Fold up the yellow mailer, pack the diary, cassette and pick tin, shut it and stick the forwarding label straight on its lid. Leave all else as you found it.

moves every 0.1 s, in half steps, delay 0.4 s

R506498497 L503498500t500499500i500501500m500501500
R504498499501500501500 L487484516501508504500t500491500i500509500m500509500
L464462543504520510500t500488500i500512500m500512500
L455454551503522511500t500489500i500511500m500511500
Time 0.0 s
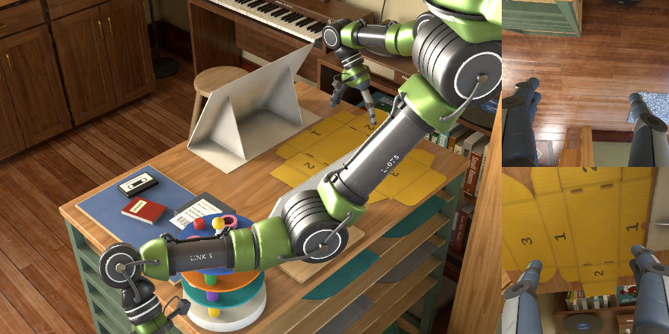C537 R564756655500600500435500576126t500425646i512574647m488574647e606670608 L445753431500600500565500424126t500575645i512426647m488426647e519695463

L468464539503516508500t500489500i500511500m500511500
Lt500489500i500511500m500511500
Lt500489500i500511500m500511500
Lt500489500i500511500m500511500
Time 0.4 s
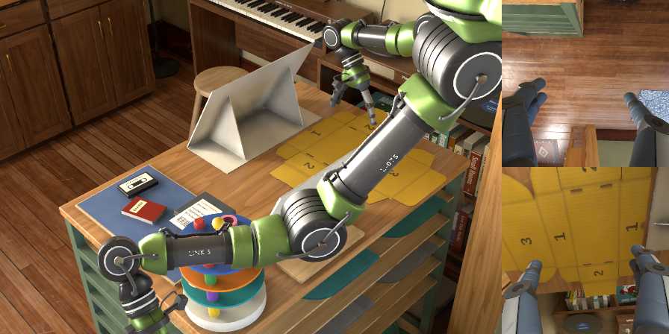C537 R564756655500600501435499576126t500425646i512574647m488574647e607670607 L441749436497600501560503420108t500564646i512438647m488438647e518694464

Lt500489500i500511500m500511500
Lt500489500i500511500m500511500
Lt500489500i500511500m500511500
Lt500496500i500503500m500503500
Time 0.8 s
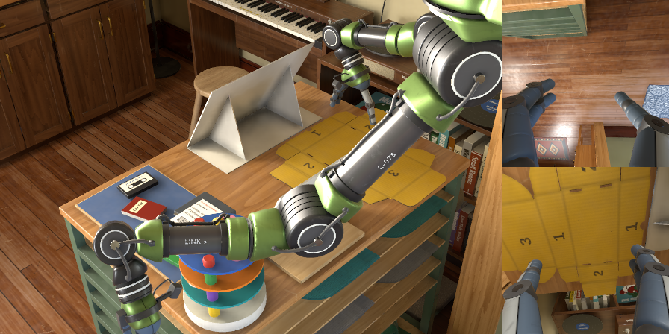C537 R564756656500600501435499576126t500425646i512574647m488574647e607671607 L439747438495600502557505418082t500550646i512451647m488451647e517694465

L506496500t500498500i500502500m500502500
Lt500494499i500505499m500505499
Lt500485497i500512498m500512498
Lt500497500i500503500m500503500
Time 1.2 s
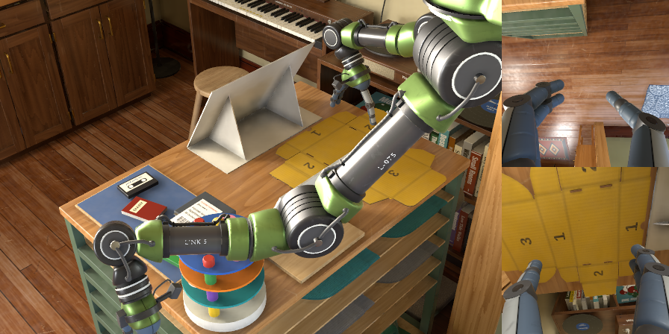C537 R564756655500600501435499576126t500425646i512574647m488574647e607671607 L439747438495600502557505418059t500538646i512462647m488462647e517694465

Lt500503501i500498501m500498501
Li500496501m500496501
hold
R496496504504500504500 L492484517500508503500
R483496517511500511500 L471462544503520508500t500501500
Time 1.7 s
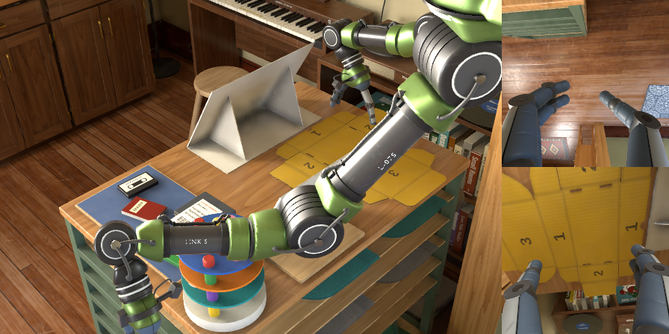C537 R564756655500600501435499576126t500425646i512574647m488574647e607671607 L439747438495600502557505418044t500530645i512469646m488469646e518694465

R471496530519500515500 L453440574504532513500
R462496539523500520500 L445428594506540517500
R457496539524498521500 L447424605506542517500
R457494530526498520500 L453424611506544517500
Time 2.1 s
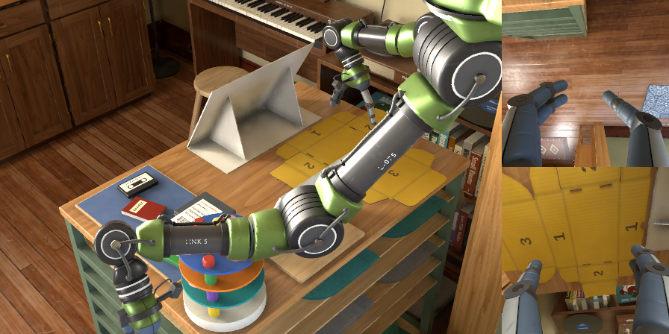C537 R563756656499600502435498576126t500425646i512574647m488574647e607671607 L438746439495600502555505417051t500535646i512466647m488466647e517694466

R455494520526498520500 L460426615506546514500
R458494512527498521500 L469428618506546514500
R459492508526498522500 L479428622506546514500
R463494506526498522500 L487430625504548513500
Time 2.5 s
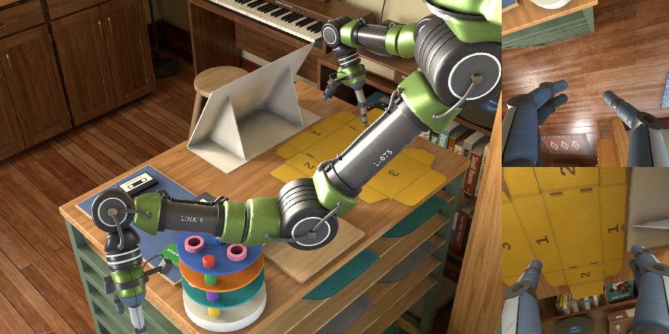C537 R557756662489598513435483574126t500425646i512574647m488574647e607673605 L429736454487599507536511407052t500535646i512466647m488466647e515693472

R466494506526498522500 L497432626504548513500
R468496507526498522500 L504434627503550511500
R469496503526498522500 L514438629503550511500
R472496500524498524500 L523440628503550511500
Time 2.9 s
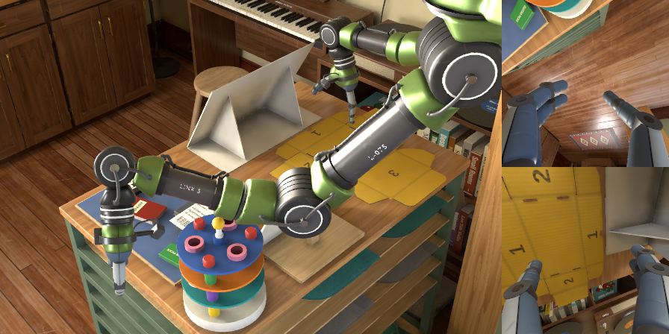C537 R549755665478594527437465570126t500425646i512574647m488574647e609681599 L424724473482597514511516402052t500535646i512466647m488466647e515692479

R476496496523498522500 L533442627502550510500
R480496492523498522500 L542444625502552510500
R483496486523498522500 L551448622499552510500
R487496482524498524500 L559452622499552510500
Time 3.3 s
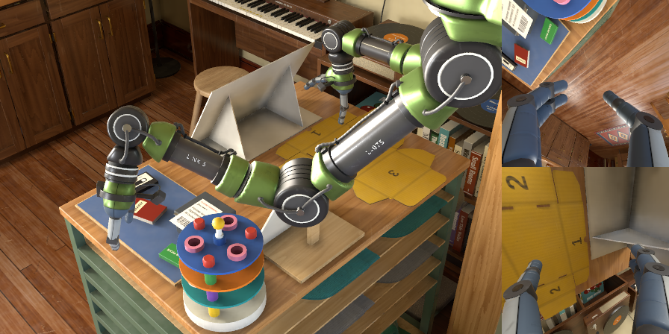C537 R543755666467586539442449563126t500425646i512574647m488574647e613688593 L424714494481596520483517403052t500535646i512466647m488466647e516693486

R491496477524498524500 L568454619497552509500
R495496473523498525500 L576458617499554507500
R494492480520498522500 L585462611497554506500
R486488497517500520500 L592466606497554506500
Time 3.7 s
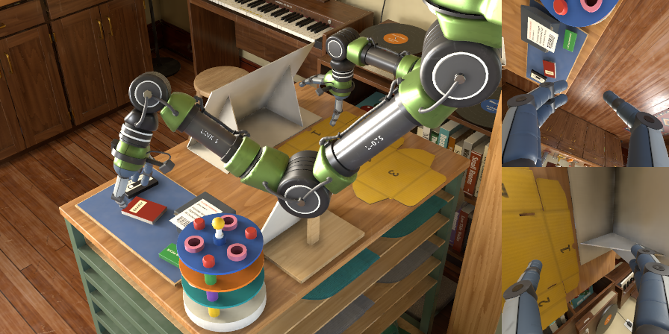C537 R539754665456576549448435555126t500425646i512574647m488574647e617695587 L430706514482595525455515412052t500535646i512466647m488466647e520694494

R476482519516500515500 L599468599496556507500
R471480530513500513500 L606474595494556506500
R468480536511500511500 L613478588494556506500
R468478536511500511500 L618482579493556504500
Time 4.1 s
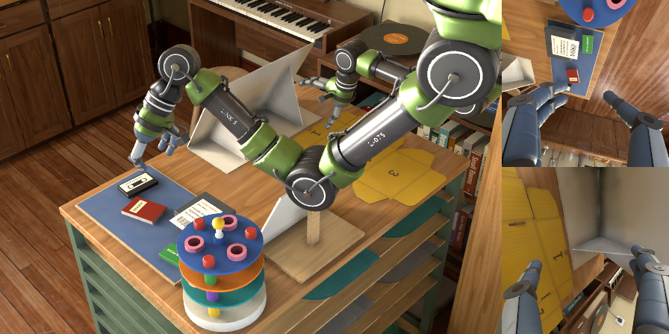C537 R537753662447563557457422546126t500425646i512574647m488574647e623701580 L441700533486595528431511429052t500535646i512466647m488466647e525696500

R468478536511500511500 L625488569492556503500
R469478534511500511500 L632492559490558504500
R473480530510500510500 L636498549489558503500
R485486519 L638502539489558503500
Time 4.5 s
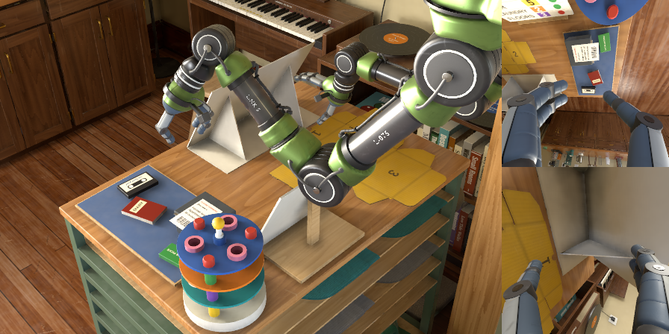C537 R532750667443555561463416540126t500425646i512574647m488574647e621699582 L458696548492595529412507453052t500535646i512466647m488466647e533699505

L640506528487558502500
L643512517487558502500
L641516504486558500500
L640522491483556500500
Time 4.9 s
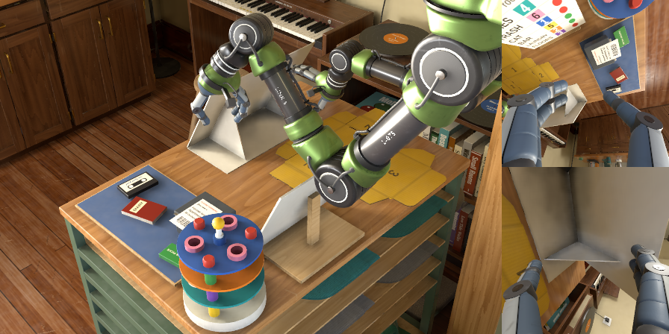C537 R527747672440548564468412535126t500425646i512574647m488574647e618697584 L479695558498597524402502482052t500535646i512466647m488466647e543703506

L617520486484546499500
L576514488490530499500
hold
hold
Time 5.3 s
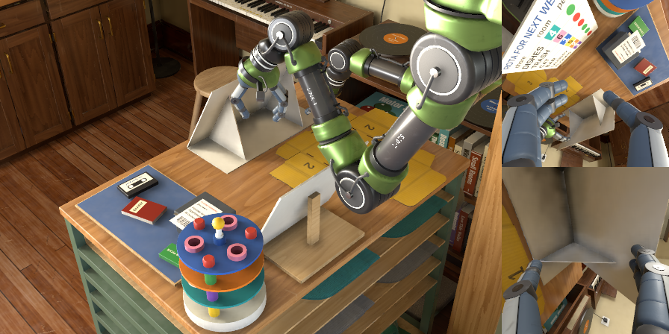C537 R526746673440547565468412535126t500425646i512574647m488574647e618696585 L501697561503599517401501514052t500535646i512466647m488466647e553707504

hold
hold
hold
hold
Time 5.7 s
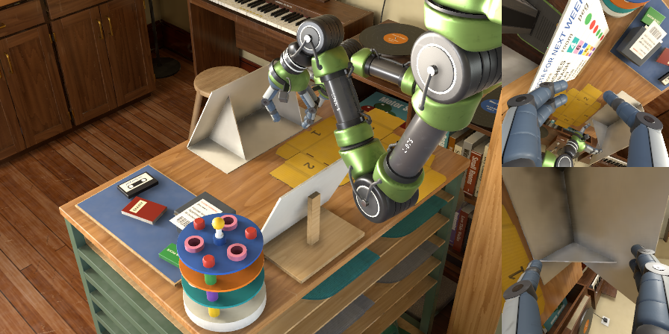C537 R526746673440547565468412535126t500425646i512574647m488574647e618696585 L513699559506599510405502530052t500535646i512466647m488466647e558709501

hold
R504496496
L500500497
hold
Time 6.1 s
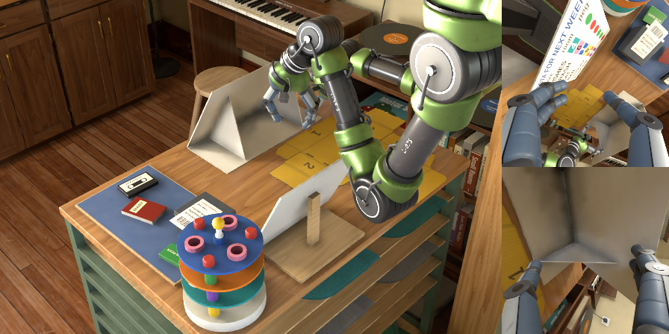C537 R526746673440547565468412535126t500425646i512574647m488574647e618696585 L513699559506599510405503530052t500535646i512466647m488466647e558709501

hold
hold
hold
R500498503
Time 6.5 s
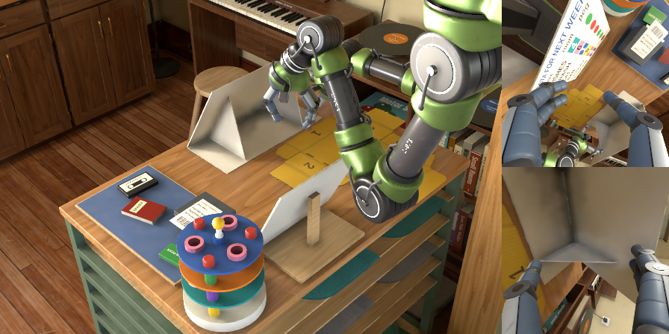C537 R526746673440547565468412535126t500425646i512574647m488574647e618697584 L513699559506599510405503530052t500535646i512466647m488466647e558709501

R497498506
R494498509
R492500509
R492500509
R490498510
R492498509
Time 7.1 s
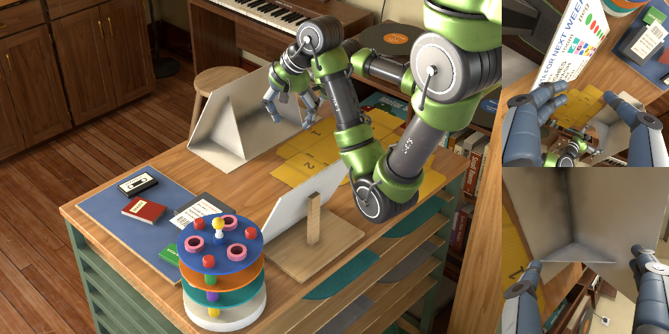C537 R526746673440547565468412535126t500425646i512574647m488574647e617696585 L513699559506599510405503530052t500535646i512466647m488466647e558709501

R492498509
R492498509
R492498509
R493500510
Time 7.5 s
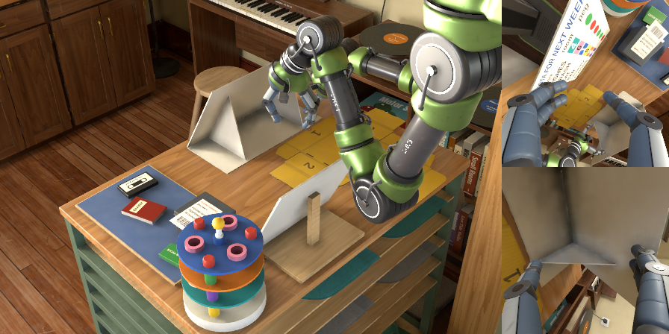C537 R524746675440547565468412534126t500425646i512574647m488574647e616694587 L513699559506599510405503530052t500535646i512466647m488466647e558709501

R493498510
hold
R497498503
hold
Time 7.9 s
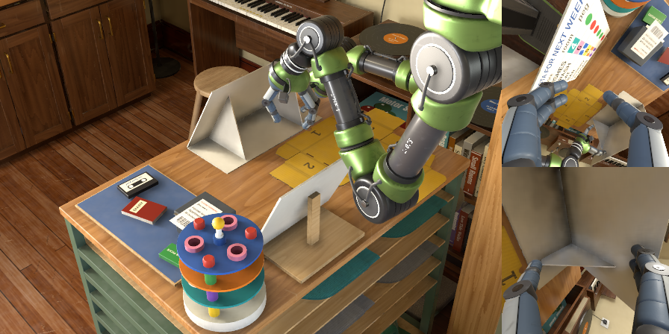C537 R522746677440547565468412534126t500425646i512574647m488574647e614692589 L513699559506599510405503530052t500535646i512466647m488466647e558709501

hold
hold
hold
hold
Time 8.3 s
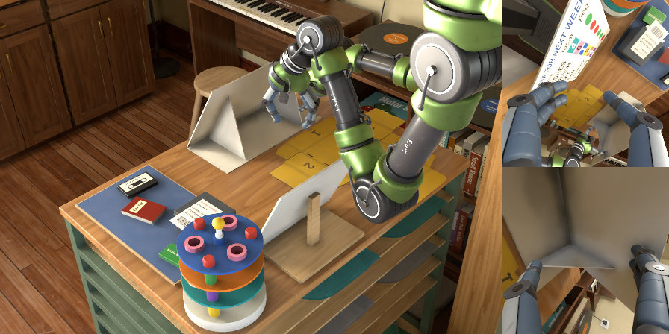C537 R522747678440547565468412535126t500425646i512574647m488574647e613690590 L513699559506599510405503530052t500535646i512466647m488466647e558709501

hold
Ri500501500
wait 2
R529488467i500501499
R560476436499502501500
R582456413496504504500
R588432410492508511500
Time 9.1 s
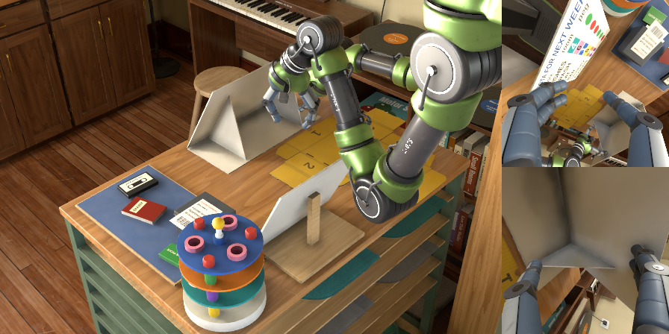C537 R521747678440547565468412535126t500425646i512574647m488574647e612690590 L513699559506599510405503530052t500535646i512466647m488466647e558709501

R585412416487512516500
R581402423483516520500
R576396428482516521500
R576394431482518521500
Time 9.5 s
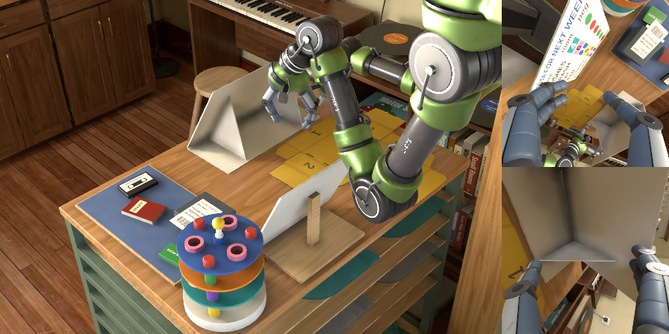C537 R530743669440547565470412536126t500425646i512574646m488574647e624702579 L513699559506599510405503530052t500535646i512466647m488466647e558709501

R576392431482518521500
R576392431480518523500
R574392430480516523500
R574392430480516523500
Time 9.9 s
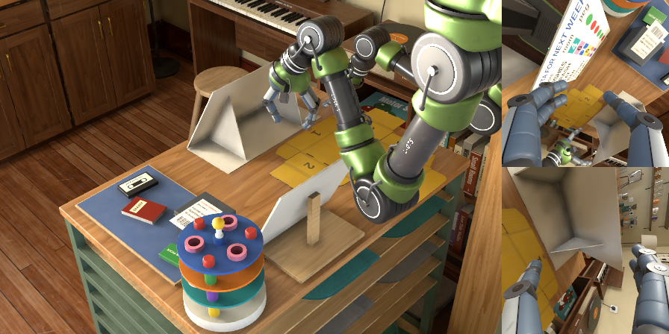C537 R542727657440547565482413546126t500425646i512574646m488574647e634708570 L513699559506599510405503530052t500535646i512466647m488466647e558709501

R574392430482518521500
R571398433482518521500
R553426451487512516500
R531456471
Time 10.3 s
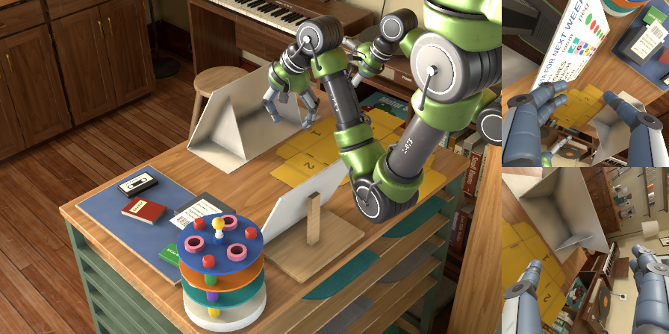C537 R554710647441546566498417556126t500425646i512575646m488574647e641711565 L513699559506599510405503530052t500535646i512466647m488466647e558709501

hold
hold
hold
hold
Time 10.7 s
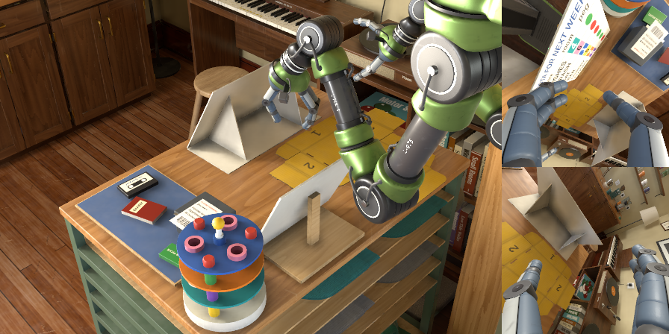C537 R564696637442546567511423563126t500425646i512575646m488574647e644712563 L513699559506599510405503530052t500535646i512466647m488466647e558709501

L503498497 B499501499
B498504497
B495508493
B492513489
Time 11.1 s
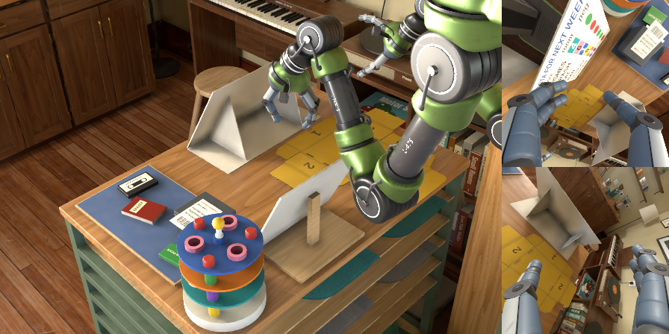C537 R565695637442546567512423563126t500425646i512575646m488574647e644712563 L513699559506599510405503530052t500535646i512466647m488466647e558709501

B489517485
B487522481
B484526478
B482530474
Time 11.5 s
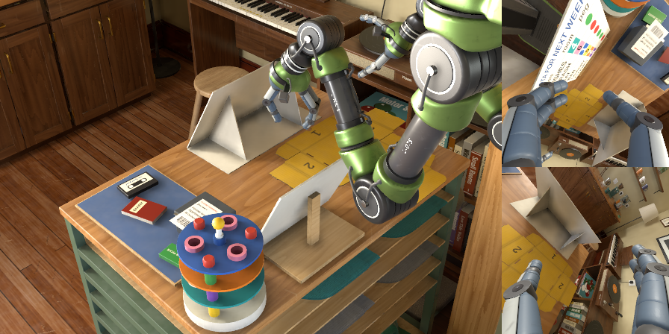C537 R566695636443546568513423563126t500425646i512575646m488574647e644712559 L514699559506599510405503532052t500535646i512466647m488466647e557709499

B480533471
B478537468
B476541465
B474545461
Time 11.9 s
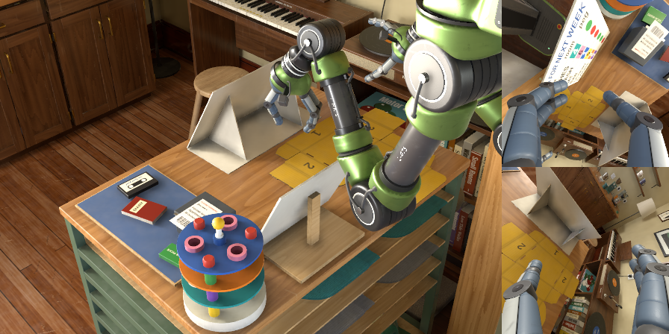C537 R571695628447546571516423562126t500425646i512575646m488574647e644712546 L514699554507599510407503537052t500535646i512466647m488466647e553709492

B472548458
B470551456
B469554454
B468556452
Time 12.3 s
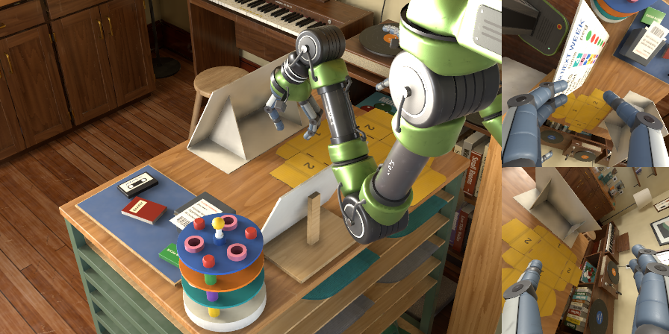C537 R578695615454546576523423560126t500425646i512575646m488574647e643712526 L514699548508599509411503546052t500535646i512466647m488466647e547709481

B467558450
B465560448
B464563446
B464564445
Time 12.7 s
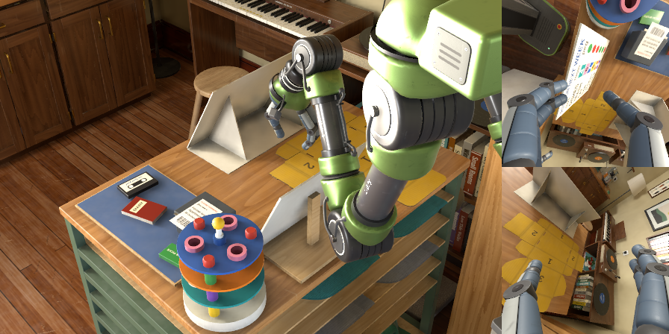C537 R586695594466546582531423556126t500425646i512575646m488574647e638712499 L513699537509599508419503559052t500535646i512466647m488466647e536709468

B464565445
B463566444
B462567443
B462566443
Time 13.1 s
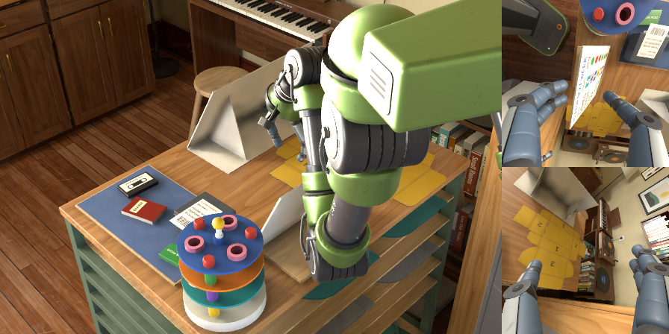C537 R591695575478546586539423551126t500425646i512575646m488574647e627712470 L510699528510599506428503570052t500535646i512466647m488466647e522709455

B463566443
B463566444
B463565444
B463564445
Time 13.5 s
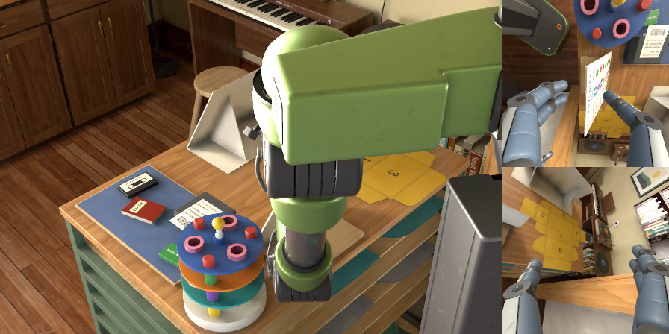C537 R593695550492546588547423544126t500425646i512575646m488574647e611712440 L505699518511599505441503581052t500535646i512466647m488466647e505709444

B464563446
B465561448
B467559449
B468557451
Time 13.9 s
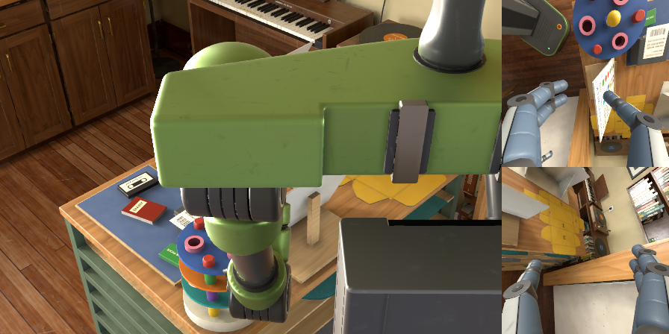C537 R591695526507546589553423536126t500425646i512575646m488574647e590712415 L499699508512599503455503589052t500535646i512466647m488466647e486709436

B469555453
B470552456
B472548458
B473545461
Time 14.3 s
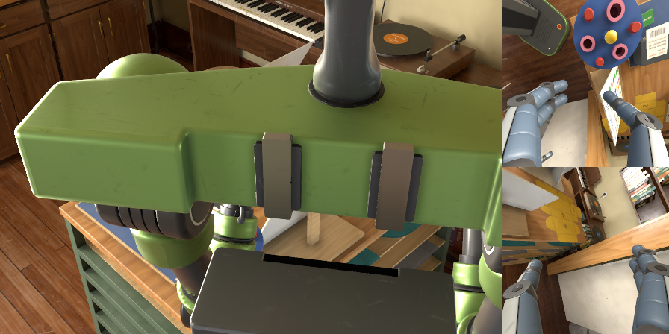C537 R585694504521546586558423527126t500425646i512575646m488574647e568712395 L491699501512599501470503595052t500535646i512466647m488466647e468709431

B475542464
B477538467
B480534470
B482531473
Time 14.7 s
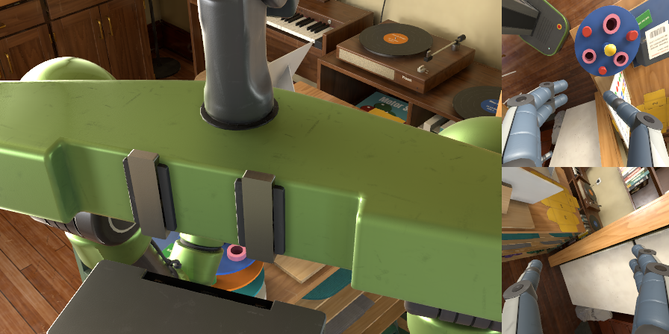C537 R577694486532546583561423519126t500425646i512575646m488574647e547712380 L484699495512599499482503598052t500535646i512466647m488466647e453709429

B484527476
B486522480
B489518485
B491514488
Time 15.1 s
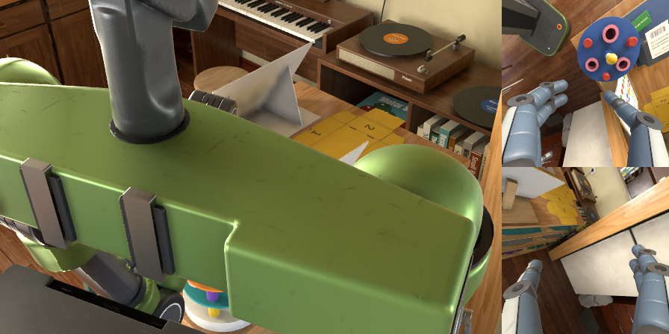C537 R570695474540546579563423513126t500425646i512575646m488574647e531712372 L479699492512599498492503600052t500535646i512466647m488466647e442709429

B494509492
B497505495
hold
B500503499
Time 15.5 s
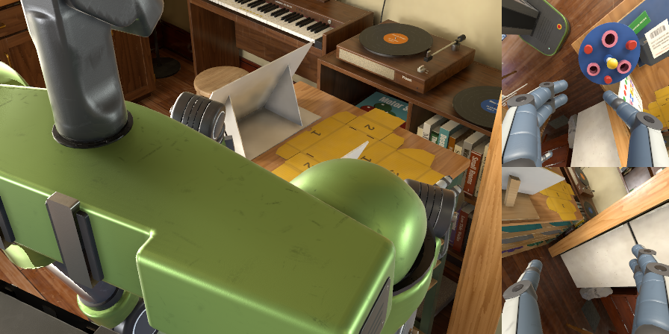C537 R566694467544546577563423510126t500425646i512575646m488574647e522712368 L475699490512599498497503600052t500535646i512466647m488466647e435709429

B499506498
B499511496
B499514494
B498517493
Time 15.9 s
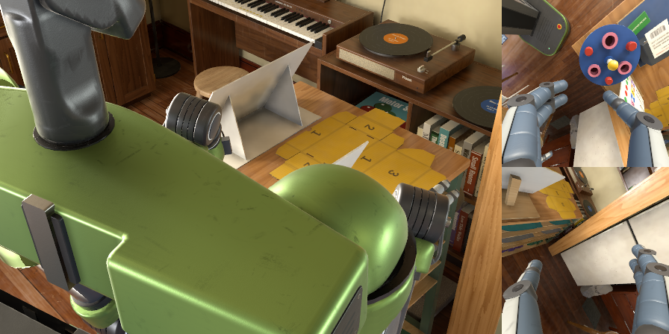C537 R565695466545546576563423509126t500425646i512575646m488574647e520712368 L475699490512599497498503600052t500535646i512466647m488466647e434709430

B498521492
B498524491
B498527489
B497530488
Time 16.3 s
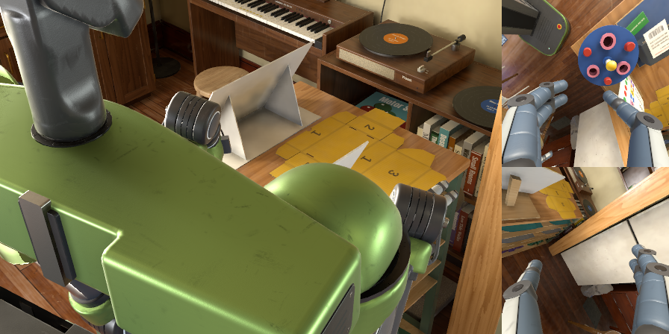C537 R563695466546546576564423508126t500425646i512575646m488574647e515712369 L473699491512599498500503600052t500535646i512466647m488466647e430709432

B497534487
B497537485
B497540484
B497543483
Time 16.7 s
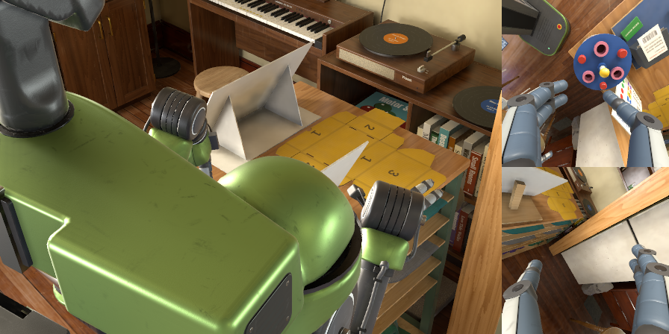C537 R556695468548546575564423506126t500425646i512575646m488574647e505712372 L467699496511599497503503600052t500535646i512466647m488466647e423709438

B496546482
B496548481
B496551480
B496554479
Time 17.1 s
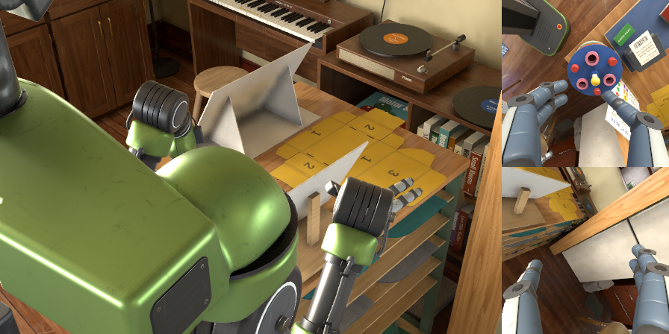C537 R546695470551546572564423503126t500425646i512575646m488574647e491712377 L458699502511599497507503600052t500535646i512466647m488466647e411709447

B496556478
B496558477
B496560476
B496563475
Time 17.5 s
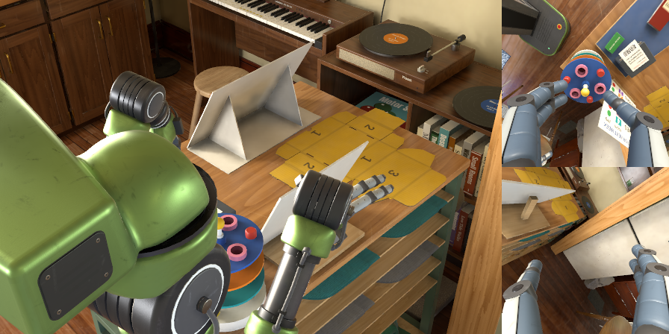C537 R534695474556546569564423500126t500425646i512575646m488574647e472712384 L448699511511599496513503599052t500535646i512466647m488466647e397709459

B495565474
B495566474
B495567473
B496569473
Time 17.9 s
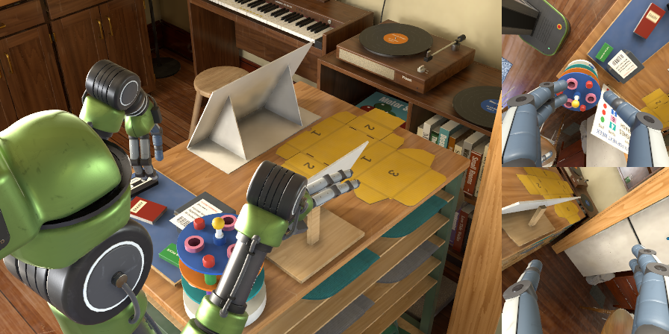C537 R519695480560546565564423495126t500425646i512575646m488574647e451712395 L436699522511599495520503598052t500535646i512466647m488466647e382709474

B495571472
B495572472
B495572471
B495573471
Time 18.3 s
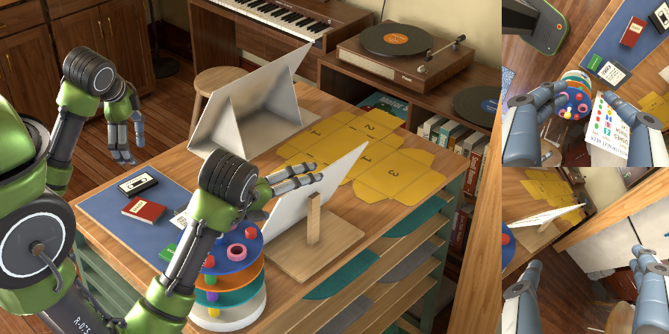C537 R503695487565546560563423490126t500425646i512575646m488574647e429712408 L423699536510599494527503596052t500535646i512466647m488466647e365709493

B495574470
R499500499 B495575470
B495575470
B495575471
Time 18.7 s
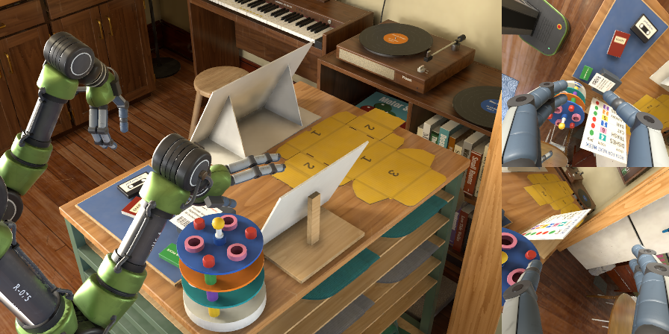C537 R486695497570546554562423485126t500425646i512575646m488574647e405712424 L411699553510599493536503593052t500535646i512466647m488466647e350709514

B495575471
B495574471
B495574470
B495574470
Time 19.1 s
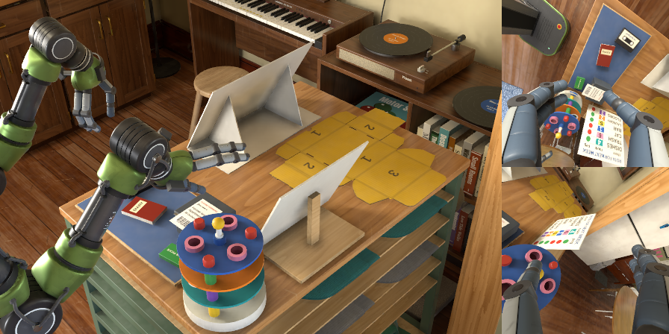C537 R470695508575546548561423479126t500425646i512575646m488574647e383712443 L400699570509599493544503590052t500535646i512466647m488466647e335709538

B495573471
B495572472
B495571472
B495571472
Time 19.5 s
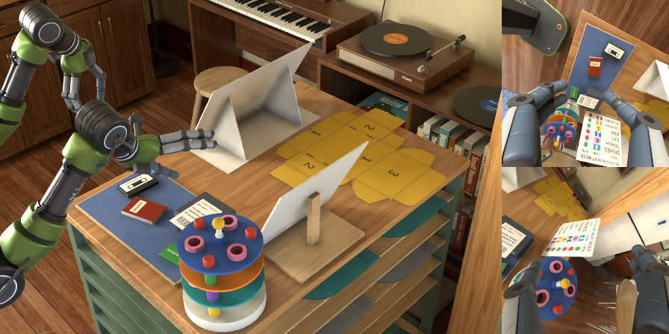C537 R455695521579546541559423474126t500425646i512575646m488574647e362712463 L391699589509599492551503586052t500535646i512466647m488466647e323709562

B496569472
B496567473
B495565474
B495564475
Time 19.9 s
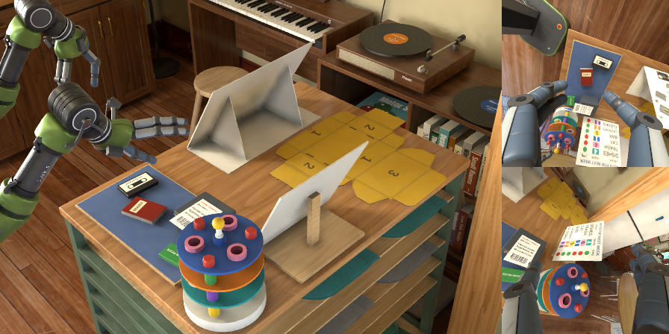C537 R441695534582546534556423469126t500425646i512575646m488574647e344712485 L383699608508599491558503581052t500535646i512466647m488466647e314709586

B496562476
B496560476
B495558477
B496556478
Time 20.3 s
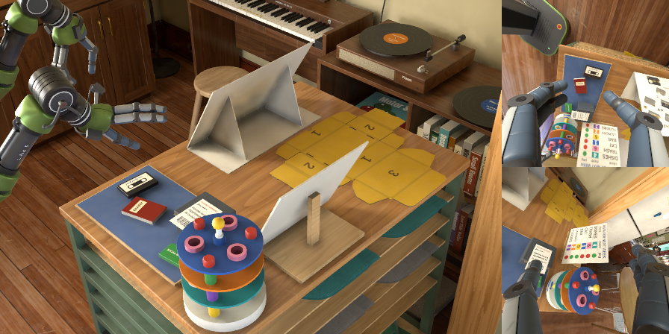C537 R430695548584546528554423465126t500425646i512575646m488574647e329712506 L378699626507599490565503576052t500535646i512466647m488466647e307709609

B496553479
B496550480
B496547481
B497545482
